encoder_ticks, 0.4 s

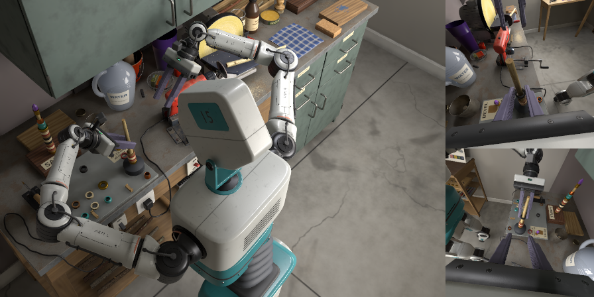R joints 117 58 -99 87 -43 79 126, 489 -194 256, 5 66 -75, 100 -8 0, 44. L joints 105 27 -105 81 -38 55 -58, 512 -36 158, -6 -71 -70, -100 9 0, 28. Torso joints 348. Base. Camera -377 598 1436, 38 -50 -78, -78 -63 2
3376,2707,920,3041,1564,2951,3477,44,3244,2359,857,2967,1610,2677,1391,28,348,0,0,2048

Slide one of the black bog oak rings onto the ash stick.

3376,2707,920,3041,1565,2951,3477,44,3204,2362,849,2976,1589,2644,1373,38,348,0,0,2048
